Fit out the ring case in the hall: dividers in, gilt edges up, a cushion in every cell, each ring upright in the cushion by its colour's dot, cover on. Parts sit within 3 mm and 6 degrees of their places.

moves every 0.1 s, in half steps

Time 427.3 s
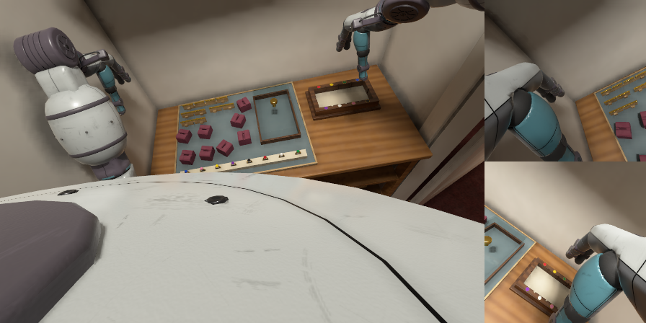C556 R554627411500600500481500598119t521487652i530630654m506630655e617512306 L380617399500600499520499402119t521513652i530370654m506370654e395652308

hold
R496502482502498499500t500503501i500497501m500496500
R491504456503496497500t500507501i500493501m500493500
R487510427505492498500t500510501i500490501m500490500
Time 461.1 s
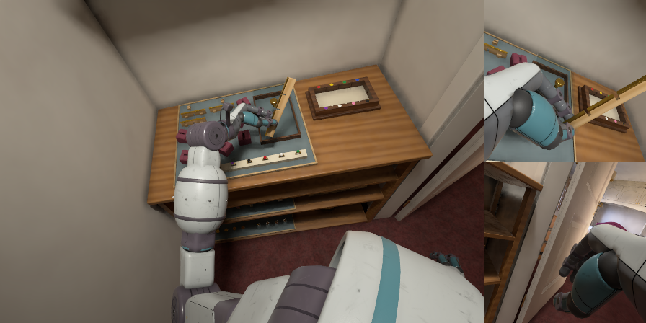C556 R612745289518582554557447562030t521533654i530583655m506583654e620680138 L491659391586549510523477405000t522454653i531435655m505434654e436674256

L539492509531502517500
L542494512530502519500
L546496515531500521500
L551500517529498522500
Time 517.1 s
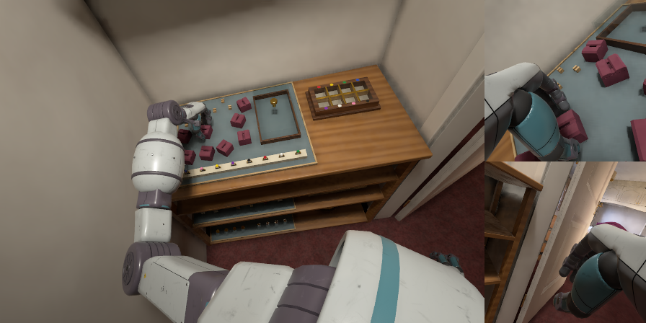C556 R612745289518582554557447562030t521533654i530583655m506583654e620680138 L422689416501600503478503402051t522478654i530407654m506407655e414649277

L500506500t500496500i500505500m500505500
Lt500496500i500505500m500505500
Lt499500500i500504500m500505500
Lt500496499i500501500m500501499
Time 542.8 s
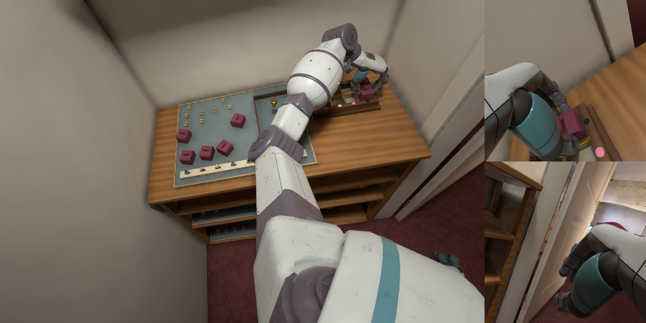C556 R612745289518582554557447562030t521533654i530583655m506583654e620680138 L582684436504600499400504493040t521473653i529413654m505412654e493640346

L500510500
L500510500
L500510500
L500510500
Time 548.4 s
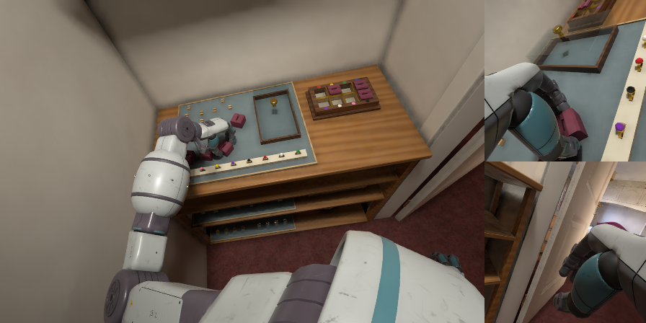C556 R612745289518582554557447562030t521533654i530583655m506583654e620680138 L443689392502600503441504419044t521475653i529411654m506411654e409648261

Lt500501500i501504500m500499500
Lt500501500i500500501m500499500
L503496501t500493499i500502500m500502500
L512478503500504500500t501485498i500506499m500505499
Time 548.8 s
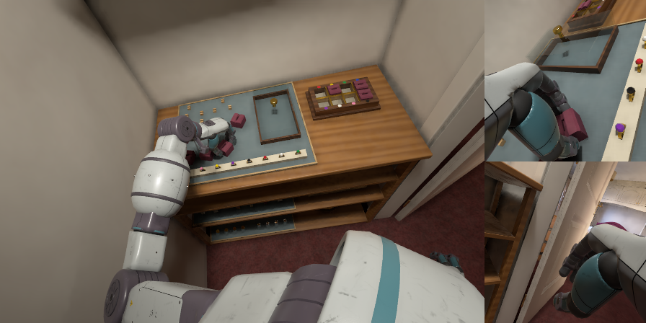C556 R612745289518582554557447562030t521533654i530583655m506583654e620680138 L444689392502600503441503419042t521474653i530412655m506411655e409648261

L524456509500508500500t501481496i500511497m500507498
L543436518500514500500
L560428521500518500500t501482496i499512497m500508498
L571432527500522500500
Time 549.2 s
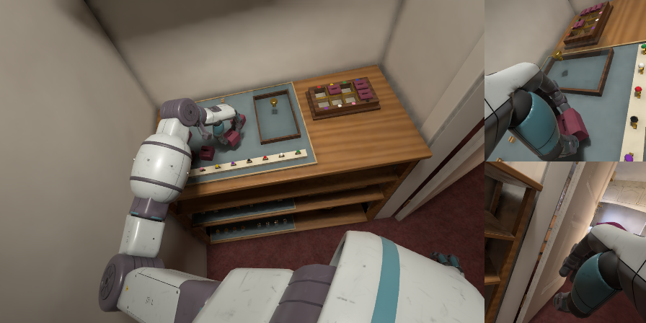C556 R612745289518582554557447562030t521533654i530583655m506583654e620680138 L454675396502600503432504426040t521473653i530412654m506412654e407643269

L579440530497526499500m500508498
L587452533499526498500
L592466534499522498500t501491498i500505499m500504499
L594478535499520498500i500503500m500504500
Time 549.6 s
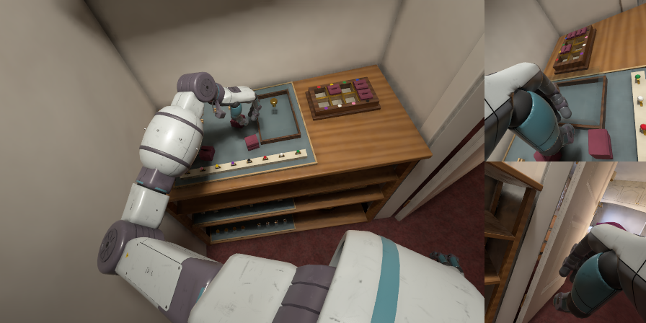C556 R612745289518582554557447562030t521533654i530583655m506583654e620680138 L473666403503600501420503439011t523454649i529425652m506421652e407635285

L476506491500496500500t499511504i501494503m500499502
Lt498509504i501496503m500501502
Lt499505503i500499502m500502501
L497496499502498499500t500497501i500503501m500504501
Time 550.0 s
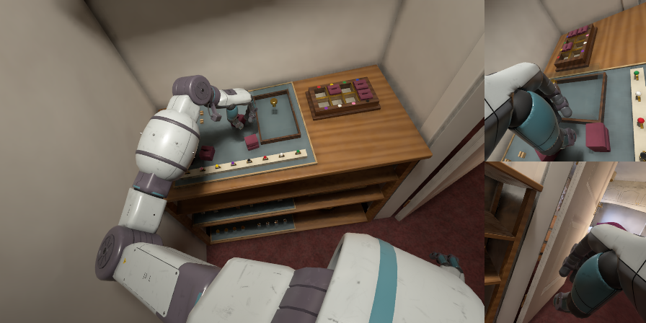C556 R611745288518582554557446562030t521533654i530583655m506583654e620680138 L467667400503600502423504437019t522462653i530422655m506423654e406636283

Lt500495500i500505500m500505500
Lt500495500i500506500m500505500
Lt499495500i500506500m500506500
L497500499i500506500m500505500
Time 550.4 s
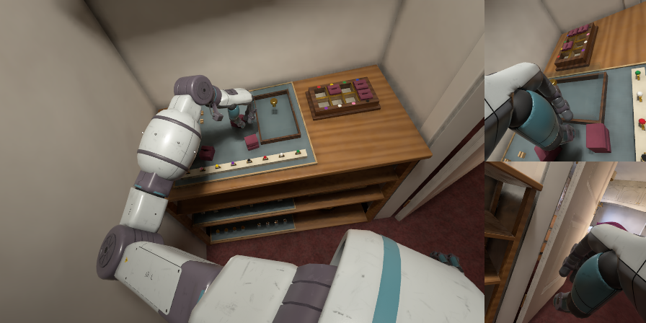C556 R612745289518582554557447562030t521533654i530583655m506583654e620680138 L467668401502600502423503436006t521456653i530428655m506429655e406636283

Lt500496500i500506500m500505500
Lt500495500i500506500m500506500
L502502499500494500500t500503500i500496500m500496500
L501506497500480500500t500508500i500491500m500491500
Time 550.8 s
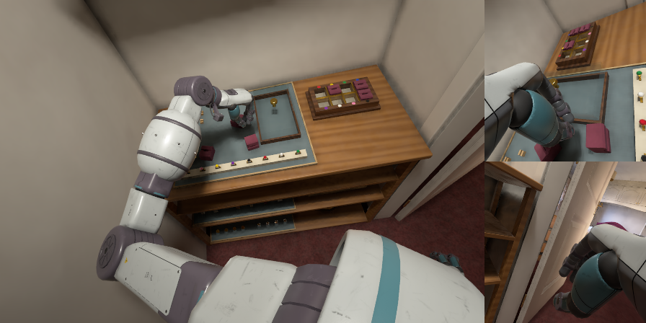C556 R612745289518582554557447562030t521533654i530583655m506583654e620680138 L467668401502600502425503434002t521454653i530431655m506431655e406636282

L500510496500470500500t500511500i500486500m500487500
L502510495500464500500t500511500i500488500m500488500
L503510497500462500500t500511500i500489500m500489500
L503512497500462500500t500512500i500489500m500489500
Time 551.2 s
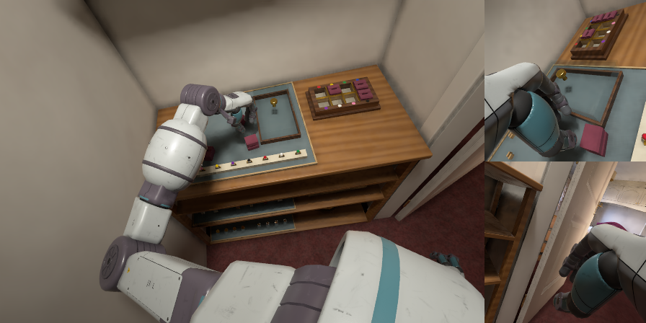C556 R612745289518582554557447562030t521533654i530583655m506583654e620680138 L468670400502600502445503416032t521468653i530415655m506416655e407640278

L503510497502464499500t500512500i500489500m500489500
L502510495502464499500t500512500i500489500m500489500
L502512495501464502500t500511500i500489500m500489500
L503512497501464502500t500508500m500492500
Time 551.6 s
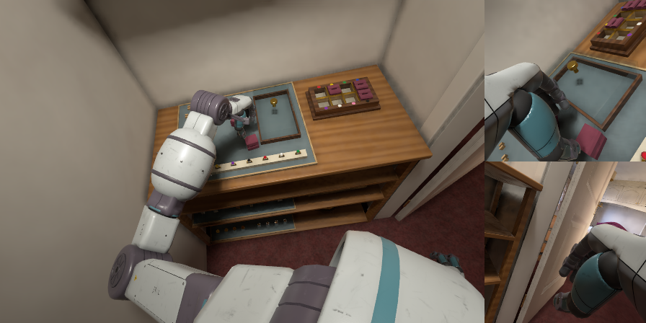C556 R612745289518582554557447562030t521533654i530583655m506583654e620680138 L468672399501600503470503405060t521482653i530401655m506401655e410645274

L503512497500464500500
L503512497500464500500
L503512497501464502500
L502512495499464503500
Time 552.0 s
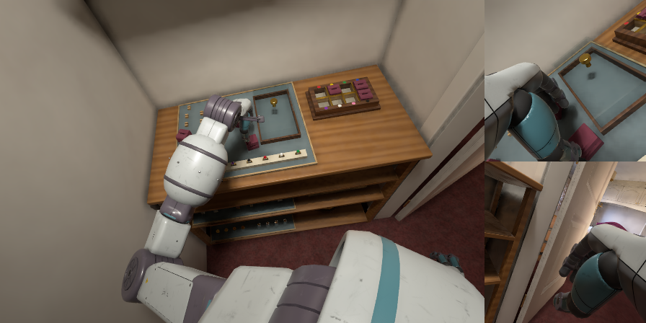C556 R612745289518582554557447562030t521533654i530583655m506583654e620680138 L468675398501600504497504400065t521485653i530399655m506399655e414652272

L502512495498462501500
L503512497500462500500
L503514497501466502500
L503518497499474503500
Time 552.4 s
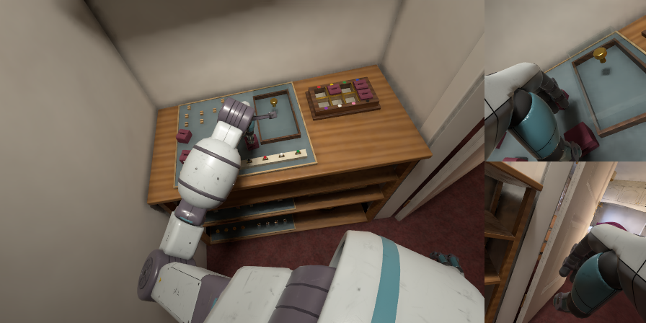C556 R612745289518582554557447562030t521533654i530583655m506583654e620680138 L469678398500600504523504403065t521485653i530399655m506399655e420658273

L502518499498482501500
hold
hold
hold
hold
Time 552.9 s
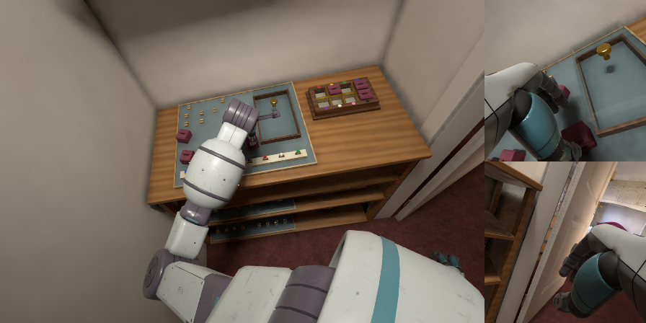C556 R612745289518582554557447562030t521533654i530583655m506583654e620680138 L469679398500600503528503404065t521485653i530399655m506399655e423660274

L499516498501500502500
L499530498
L499534498
L500526500
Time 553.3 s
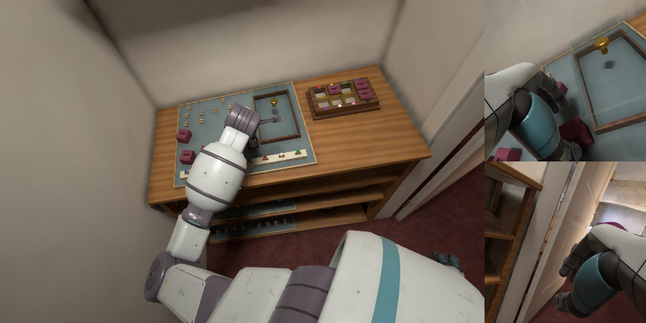C556 R612745289518582554557447562030t521533654i530583655m506583654e620680138 L469684397499600504528504404066t521485653i530399655m506399655e423661272

L500520500
L500512500
L500506504
L498500510
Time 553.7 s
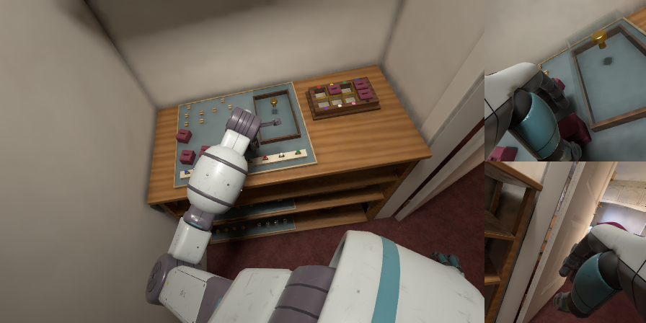C556 R612745289518582554557447562030t521533654i530583655m506583654e620680138 L469687398499600504528504404066t521485653i530399655m506399655e424662271

L496494515
L493490518
L494488520
L495490522
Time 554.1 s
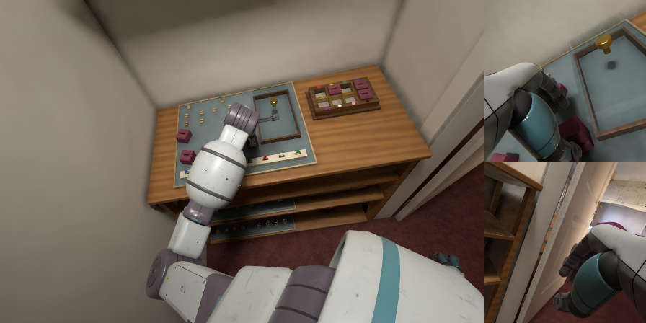C556 R612745289518582554557447562030t521533654i530583655m506583654e620680138 L467685401499600504528504404066t521485653i530399655m506399655e424661275

L493494523
L493494523
L493496523
L494500520
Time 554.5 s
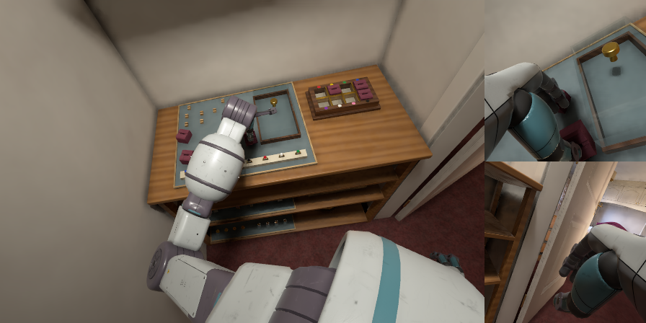C556 R612745289518582554557447562030t521533654i530583655m506583654e620680138 L466684406499600503528503404066t521486653i530399655m506399655e424660279

L497502512
hold
hold
hold
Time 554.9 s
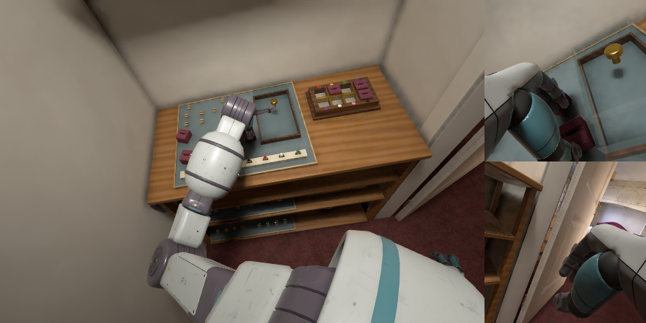C556 R612745289518582554557447562030t521533654i530583655m506583654e620680138 L466684408499600503528504404066t521485653i530399655m506399655e424660280

hold
L504502494t500496500i500501500m500502500
L509504490500502500500m500501500
L509512490t500492499i500503499m500502499
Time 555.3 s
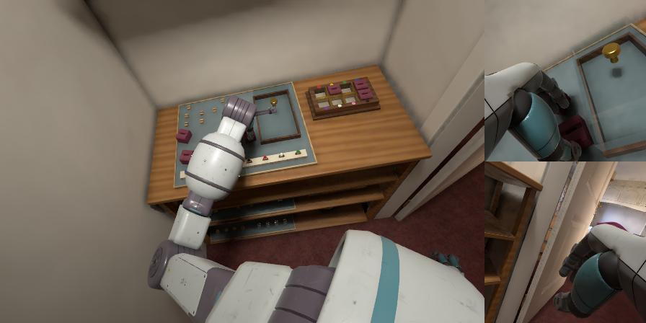C556 R612745289518582554557447562030t521533654i530583655m506583654e620680138 L466684407499600504527504404062t521483653i530400655m506400655e424660279

L505518496t500499500i500501500m500502500
L502522499t500499500i500501500m500501500
L500520500t500502500i500501500m500502500
L499514498t500501500
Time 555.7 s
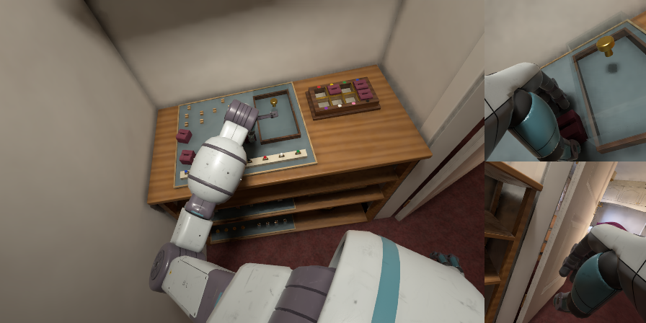C556 R612745289518582554557447562030t521533654i530583655m506583654e620680138 L467688406499600504527504404058t521480653i530401655m506401654e425661277

hold
L500500500
hold
Lt500499500i500502500m500501500
Lt500495500i500505500m500505500
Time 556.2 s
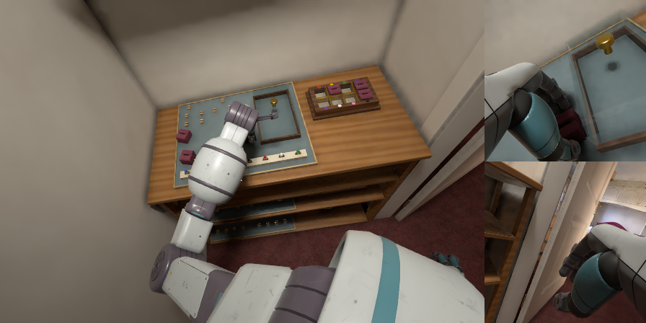C556 R612745289518582554557447562030t521533654i530583655m506583654e620680138 L467689406499600504527504404058t521481653i530403655m506403654e425661277

Li500505500
Lt500496500i500505500m500505500
Lt500496500i500505500m500505500
Li500505500
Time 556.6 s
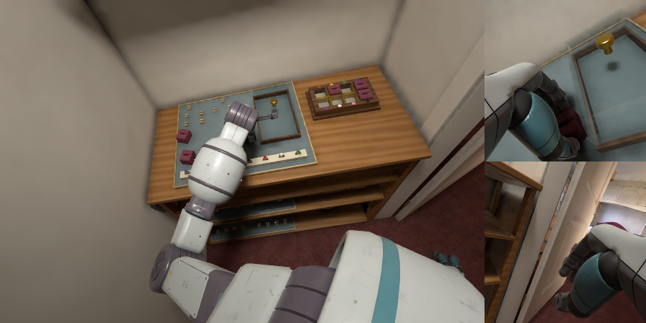C556 R612745289518582554557447562030t521533654i530583655m506583654e620680138 L467689406499600504527504404047t521476653i530409655m506409654e425661277

Lt500501500i500501500m500499500
Lt500494499i500503499m500501499
L500496500t501487498i500507498m500503499
L500474500500502500500t501482497i500511498m500506499
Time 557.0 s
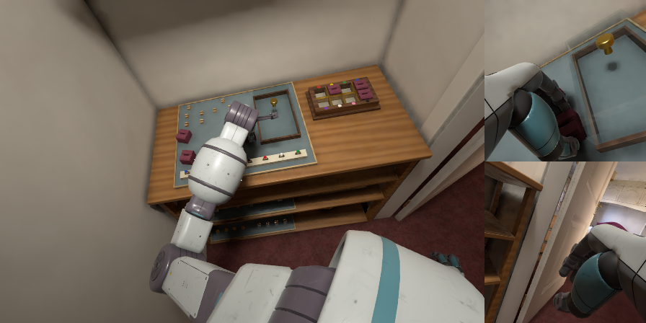C556 R612745289518582554557447562030t521533654i530583655m506583654e620680138 L467689406499600504527504404045t521475653i530410654m506410654e425661277

L500446500
L498420501500502500500t501483497i500512498m500507499e481470526
L500404500498504501500
L503398503498506501500
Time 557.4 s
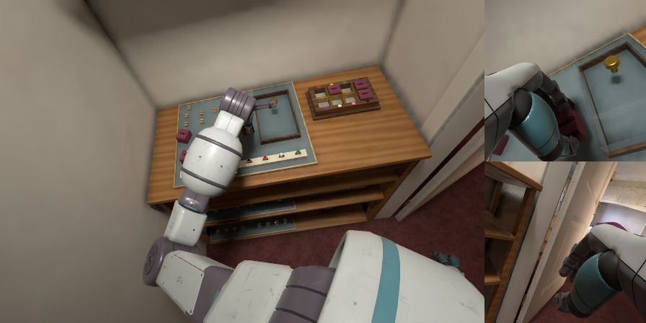C556 R612745289518582554557447562030t521533654i530583655m506583654e620680138 L467674406499600504525504403043t521475653i530411654m506411654e422656282

L514404507497506499500
L544434524497506499500
L573468542500506500500
L589492552500506500500
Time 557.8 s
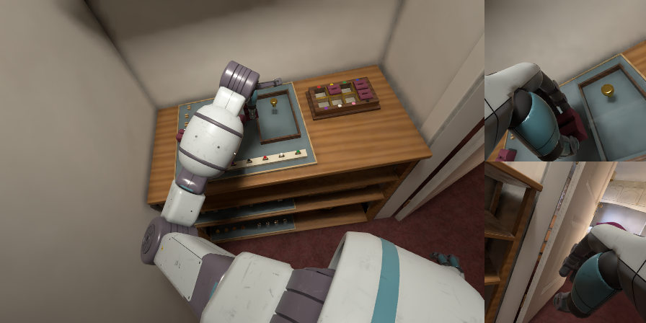C556 R611745289518582554557447562030t521533654i530583655m506583654e620680138 L476659410499600503521503402043t521475653i530411654m506411655e423650294

L592498553500506500500
L593500551500504500500
L593500551500504500500
L593500553499506498500
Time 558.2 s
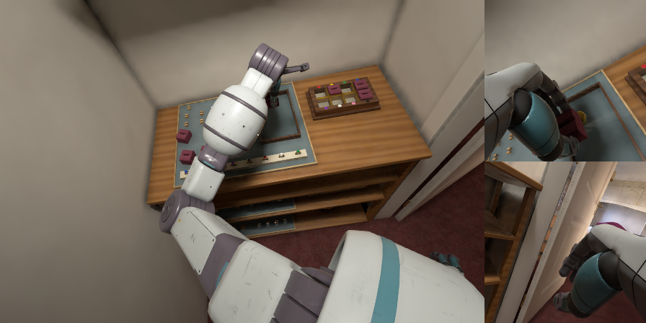C556 R612745289518582554557447562030t521533654i530583655m506583654e620680138 L495659421499600502518502402043t521475653i530411654m506411655e434649311

L593500553501506497500
L593500551502506499500
L593500551502506499500
L593506551502506499500
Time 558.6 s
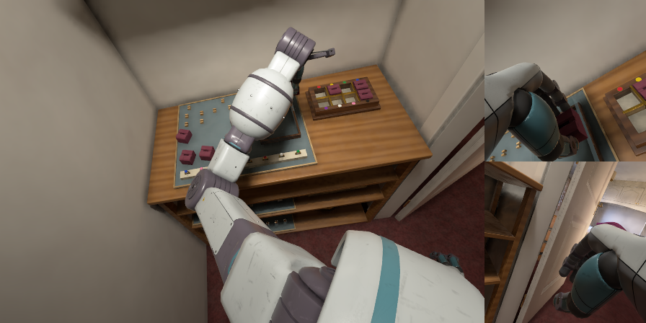C556 R612745289518582554557447562030t521533654i530583655m506583654e620680138 L515659432499600501513502401043t521475653i530411654m506411655e450649324

L590516550502506499500t502482496
L584536546
L579554544502504499500
L573564540502506499500e560510517
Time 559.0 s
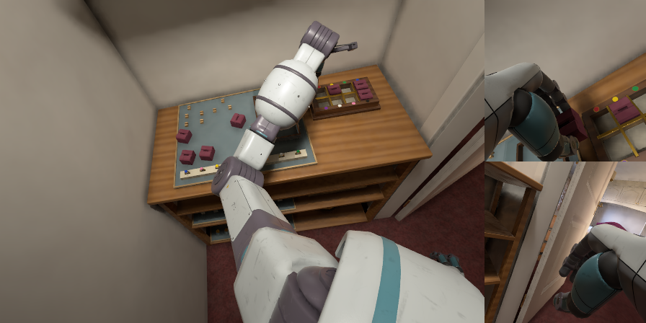C556 R612745289518582554557447562030t521533654i530583655m506583654e620680138 L532666442499600501510501401043t521474653i530411654m506411655e467651332

L564560535502506499500
L544552524
L525542511
L508524503
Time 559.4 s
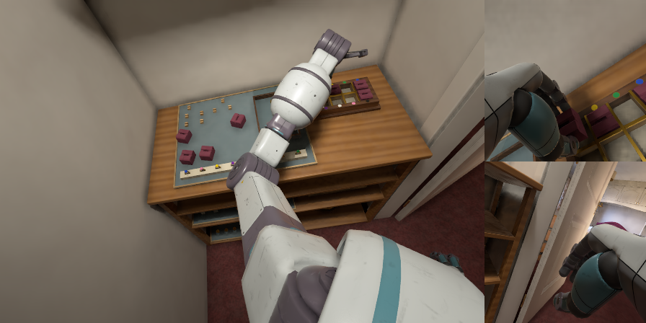C556 R612745289518582554557447562030t521533654i530583655m506583654e620680138 L542677448499600501508501400043t521474653i530411654m506411655e476652333

hold
hold
L500502500
hold
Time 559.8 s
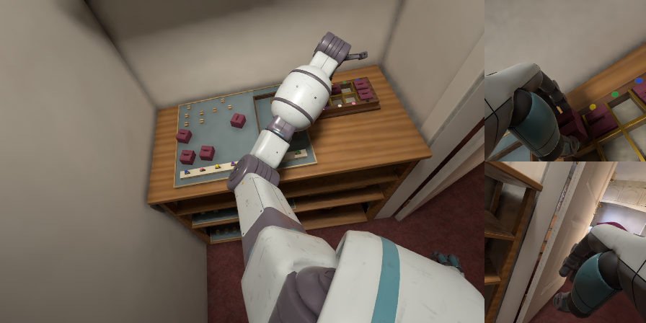C556 R612745289518582554557447562030t521533654i530583655m506583654e620680138 L543677448499600502508502400043t521474653i530411654m506411655e476653333

hold
L500504500
L502506499499502503500
L502510499
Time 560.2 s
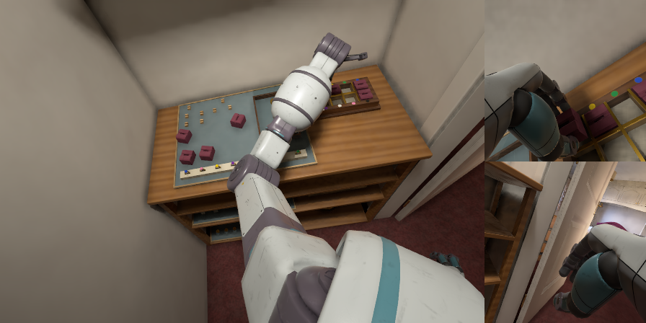C556 R612745289518582554557447562030t521533654i530583655m506583654e620680138 L543678448499600502507502400043t521474653i530411654m506411655e476653333

L502510499
L500512500
L500510500
L500512500
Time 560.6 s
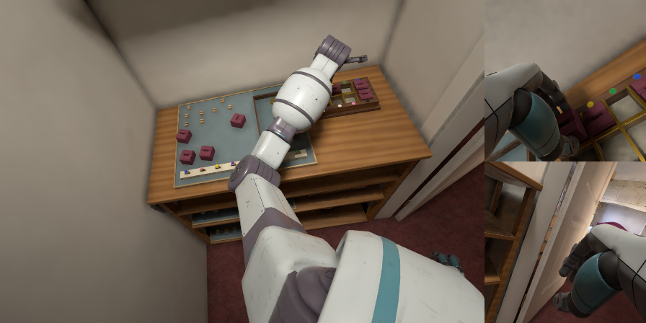C556 R612745289518582554557447562030t521533654i530583655m506583654e620680138 L543680448498600501507501400043t521474653i530411654m506411655e476653333

L500512500
L500512500
L500510500
L500510500
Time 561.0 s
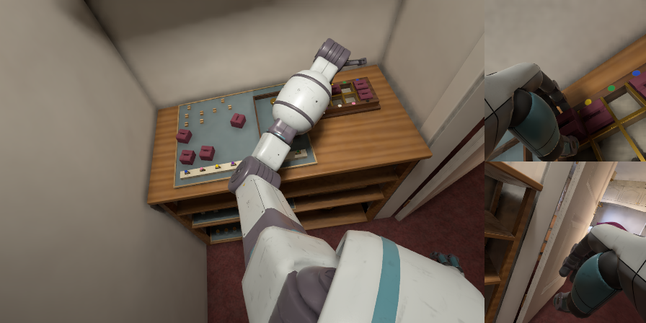C556 R612745289518582554557447562030t521533654i530583655m506583654e620680138 L543683448498600501507501400043t521474653i530411654m506411655e476654332

L500510500
L500512500
L500512500
L500510500
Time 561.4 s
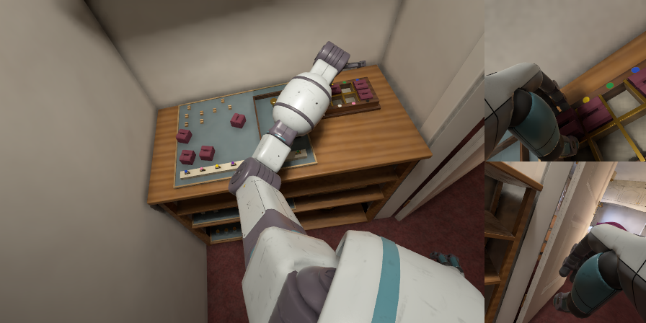C556 R612745289518582554557447562030t521533654i530583655m506583654e620680138 L543685448498600501507501400043t521474653i530411654m506411655e476655331

L500510500
L500508500
L500508500
hold
